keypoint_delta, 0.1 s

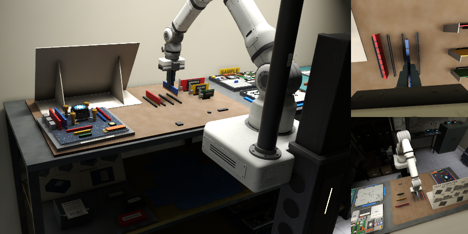R 6 494 1534, -1 100 1, 86 0 51, 5. Base. Camera 1430, 2 39 92, 100 -6 0

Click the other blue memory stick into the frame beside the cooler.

R460496461505501500497501496 B500500500
